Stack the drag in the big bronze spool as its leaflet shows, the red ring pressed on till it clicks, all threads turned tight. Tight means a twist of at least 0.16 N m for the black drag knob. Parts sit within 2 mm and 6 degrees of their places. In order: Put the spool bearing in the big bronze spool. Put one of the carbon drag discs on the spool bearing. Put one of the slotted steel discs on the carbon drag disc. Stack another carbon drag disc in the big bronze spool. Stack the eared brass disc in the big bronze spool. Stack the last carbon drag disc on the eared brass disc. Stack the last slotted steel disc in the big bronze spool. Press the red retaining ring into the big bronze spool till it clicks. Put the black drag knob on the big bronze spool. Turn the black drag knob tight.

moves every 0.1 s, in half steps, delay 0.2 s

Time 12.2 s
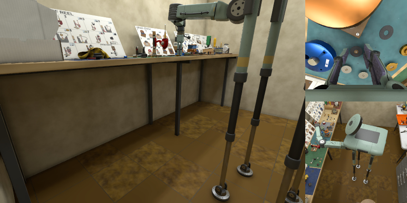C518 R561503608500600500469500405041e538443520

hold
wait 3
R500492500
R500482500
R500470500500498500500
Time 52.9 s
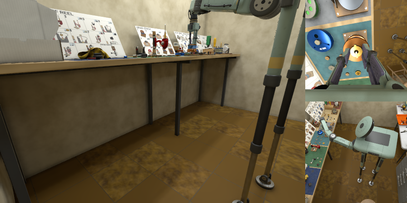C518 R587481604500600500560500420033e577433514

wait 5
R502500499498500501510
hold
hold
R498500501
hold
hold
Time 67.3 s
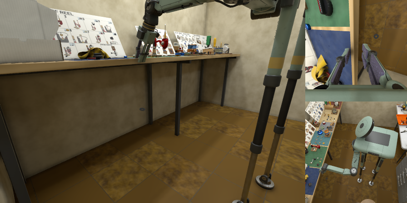C518 R483507463466588533564547439034e566456377

hold
hold
hold
hold
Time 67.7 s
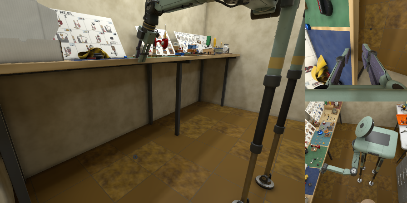C518 R483507463466588533564547439034e566456377

hold
hold
R508484491500500500510
R520470483499500498500
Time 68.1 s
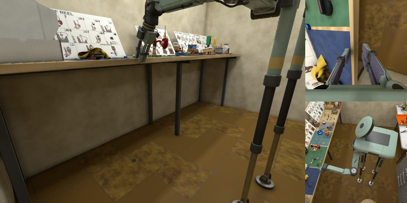C518 R483507463466588533564547439034e566456377

R543460465494500495500
R567468449489502488500
R583486440485502484500
R588508441481502482500
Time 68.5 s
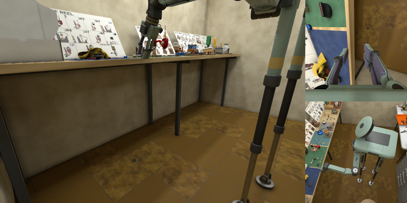C518 R494500455471591528566541436044e571451372

R581542459480500480500
R570570477482500479500
R553590497482500479500e481518512
R543602507482502479500
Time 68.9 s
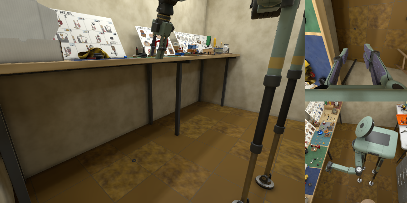C518 R509510447483597516570524432044e577447368

R536604515480502480500
R534604515481502482500
R534596515484500485500
R528582511490500490500
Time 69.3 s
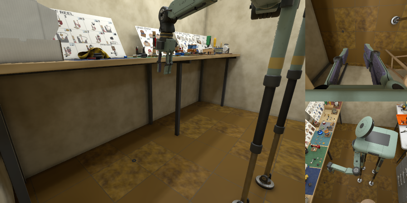C518 R516529450495600505571507430044e569453374

R522562509
R514538505499500498500
R505516504
hold
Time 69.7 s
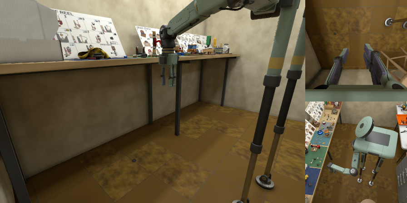C518 R520542452500600500571500429044e566458377

hold
R500500500
hold
R500504500e502508499
R500510500e502514499
R500516500e502520499
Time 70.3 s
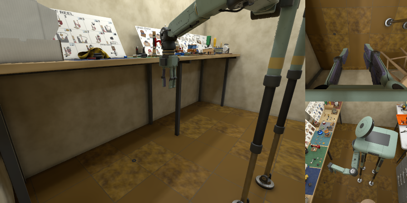C518 R521543452500600500571500429044e566459377

R500522500e500524500
R500530500e500530500
R500536500e500538500
R500542500e500542500
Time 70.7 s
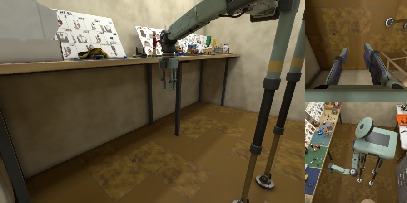C518 R521548452500600500571500430044e566464377

R500548500e500546500
R500554500e498550501
R500556500e498552501
R500552500e500550500
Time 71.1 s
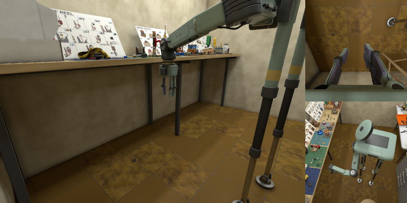C518 R521558452500600500571500430044e566474377

R500550500e500550500
R500546500e500548500
R500548500e500548500
R500546500e500546500
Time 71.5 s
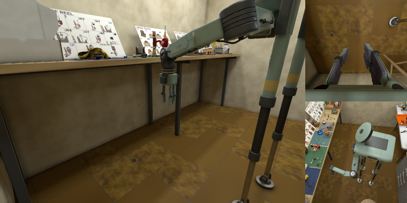C518 R521568452500600500571500429044e566484377

R500546500e500546500
R500546500e500546500
R500544500e500544500
R500542500e500542500
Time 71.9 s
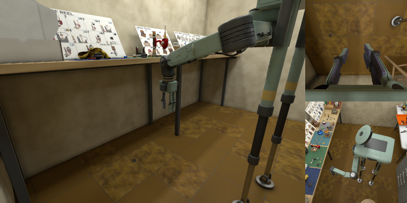C518 R521579452500600500571500430044e566493377

R500542500e500542500
R500540500e500540500
R500540500e500540500
R500542500e500540500
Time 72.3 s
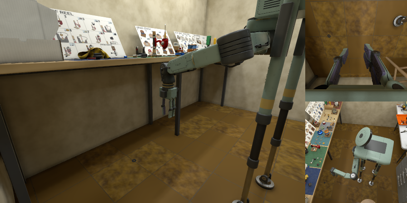C518 R521587452500600500571500430044e566502377

R500538500e500540500
R500542500e500542500
R500542500e500542500
R500544500e500542500
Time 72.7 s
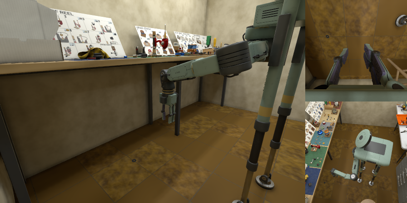C518 R521595452500600500571500430044e566511377

R500542500e500542500
R500542500e500542500
R500540500e500540500
R500538500e500538500
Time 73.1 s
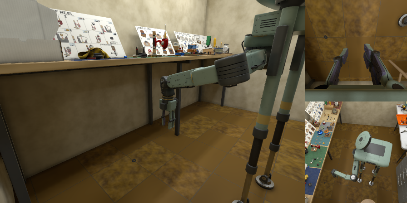C518 R521605452500600500571500430044e566519377

R500536500e500538500
R500540500e500540500
R500540500e500540500
R500540500e500540500
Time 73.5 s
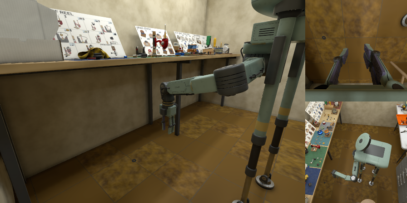C518 R521612452500600500571500430044e566527377

R500538500e500538500
R500536500e500536500
R500538500e500536500
R500538500e500538500
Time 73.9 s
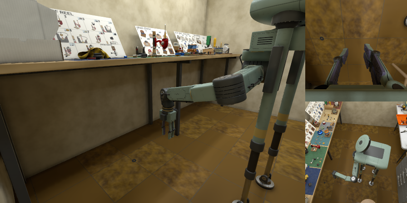C518 R521619452500600500571500430044e566535377

R500536500e500536500
R500536500e500536500
R500536500e500536500
R500534500e500536500
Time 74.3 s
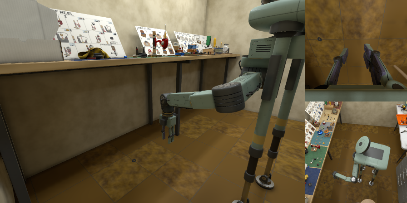C518 R521627452500600500571500430044e566543377

R500536500e500538500
R502540499e500538500
R500542500e500540500
R500536500e500538500
